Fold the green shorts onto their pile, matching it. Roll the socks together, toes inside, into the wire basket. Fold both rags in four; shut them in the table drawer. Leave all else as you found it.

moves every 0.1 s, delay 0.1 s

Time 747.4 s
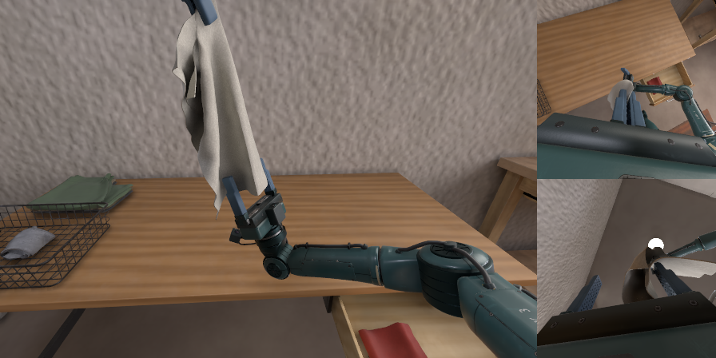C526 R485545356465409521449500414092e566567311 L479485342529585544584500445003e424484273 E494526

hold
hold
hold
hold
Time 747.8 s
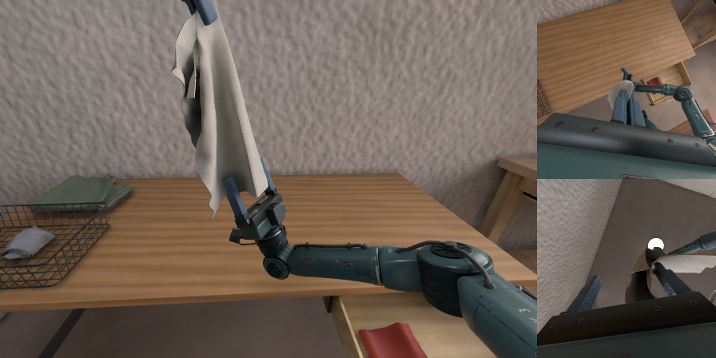C526 R485545356465409521449500414092e566567311 L479485342529585544584500445003e424484273 E494526

hold
hold
hold
hold
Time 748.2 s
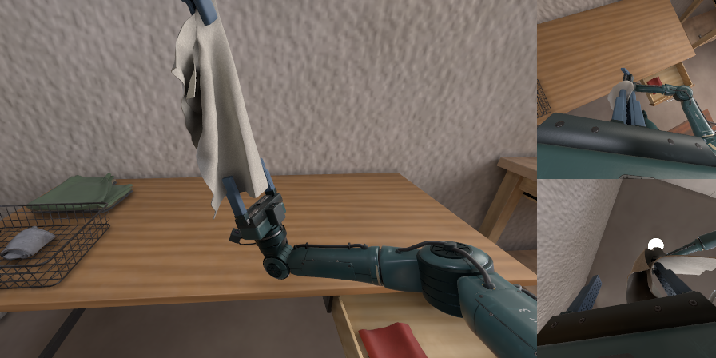C526 R485545356465409521449500414092e566567311 L479485342529585544584500445003e424484273 E494526

hold
hold
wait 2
R501500500500502500500
R502500499500505500500
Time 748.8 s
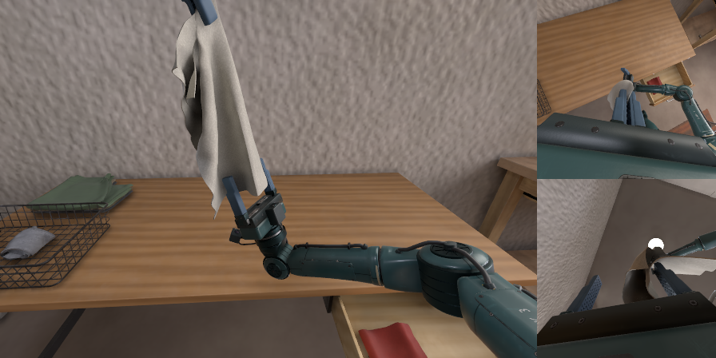C526 R485545356465409521449500414092e566567311 L479485342529585544584500445003e424484273 E494526

R504500497499508500500e505500499
R506500496499509500497e506500499
R506500496500510500500e507501498
R505501496500511500500e505504498
